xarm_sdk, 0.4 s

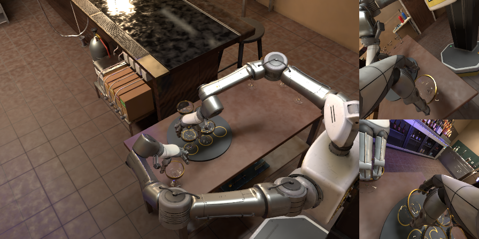R 657 129 143, 0 0 -100, 88 48 0, 81, tips 11 4 134, 25 99 136, 7 103 135, -11 100 131. L 580 307 149, 0 0 -100, 29 96 0, 104, tips 9 9 133, 25 -111 135, 7 -111 136, -11 -111 131. Base. Camera -78 864 1368, 50 -46 -73, -72 -69 -5
right.set_servo_cartesian([656.8, 128.6, 142.7, 180.0, -0.1, 118.4])
right.set_gripper_position(664)
right.move_thumb(10.9, 3.5, 133.8)
right.move_index(25.0, 99.0, 135.9)
right.move_middle(6.7, 102.6, 135.3)
right.move_ring(-11.2, 99.8, 131.0)
left.set_servo_cartesian([579.8, 307.2, 149.0, 179.9, 0.1, 163.0])
left.set_gripper_position(850)
left.move_thumb(8.9, 8.7, 133.4)
left.move_index(25.2, -111.1, 135.3)
left.move_middle(7.0, -111.2, 135.5)
left.move_ring(-11.2, -111.4, 131.3)
base.move(0.0, 0.0, 0.0)

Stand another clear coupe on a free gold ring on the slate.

right.set_servo_cartesian([659.5, 122.4, 121.2, 180.0, -0.2, 118.3])
right.set_gripper_position(545)
right.move_thumb(9.9, 17.5, 133.8)
right.move_index(24.7, 92.5, 135.7)
right.move_middle(6.4, 97.2, 135.3)
right.move_ring(-11.5, 96.2, 131.2)
left.set_servo_cartesian([579.9, 307.1, 149.0, 179.8, 0.0, 163.0])
left.set_gripper_position(846)
left.move_thumb(9.1, 9.4, 133.6)
left.move_index(25.3, -111.5, 135.4)
left.move_middle(6.9, -111.1, 135.4)
left.move_ring(-11.2, -110.8, 131.2)
base.move(0.0, 0.1, 0.0)
